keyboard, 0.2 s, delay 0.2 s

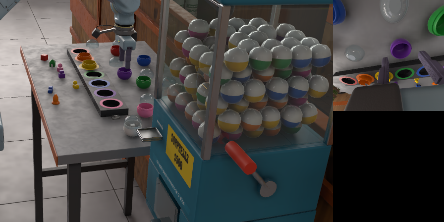R -100 641 1727, 0 100 0, 34 0 -94, 60. Base. Camera 703, 3 43 90, 100 -8 0

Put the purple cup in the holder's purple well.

> f4
